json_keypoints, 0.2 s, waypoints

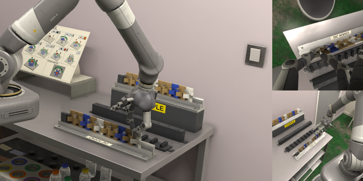R 530 -174 120, 2 22 -98, 8 97 22, 17, tips 0 -22 176, 30 125 157, 0 19 177, -30 121 160. Base. Camera -623 -1369 775, 66 69 -29, 74 -67 8
{"arm": {"points": [527.2, -200.3, 236.9, 528.1, -192.6, 115.7, 531.3, -156.2, 123.8], "thumb": [0.0, -21.7, 175.7], "index": [30.3, 124.8, 156.9], "middle": [0.0, 19.0, 176.6], "ring": [-30.3, 121.0, 160.4]}, "base": [0.0, 0.0, 0.000]}

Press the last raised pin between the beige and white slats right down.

{"arm": {"points": [526.7, -199.5, 219.0, 527.0, -193.2, 97.7, 530.3, -155.8, 105.7], "thumb": [0.0, -22.2, 175.7], "index": [30.3, 125.3, 156.8], "middle": [0.0, 19.6, 178.1], "ring": [-30.3, 125.0, 156.4]}}
